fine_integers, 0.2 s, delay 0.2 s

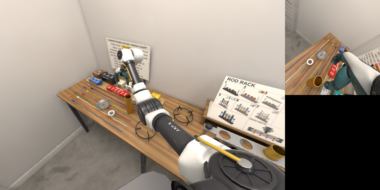R 668 -207 332, 0 -1 -100, 82 57 -1, 66, tips 15 6 124, 24 87 126, 6 88 126, -10 41 66, -21 39 59. Base. Head -28 42. Camera 67 -42 763, 66 -35 -67, -47 -88 0
66818,-20668,33217,14475,27836,-136,6643,1493,612,12447,2384,8739,12554,649,8771,12574,-963,4075,6600,-2107,3928,5927,0,0,0,-4874,7329

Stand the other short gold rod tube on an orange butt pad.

66277,-22748,24253,15643,27233,47,6640,1499,620,12449,2380,8744,12551,647,8765,12578,-966,4079,6617,-2081,3938,5900,1,2,1,-4865,7328
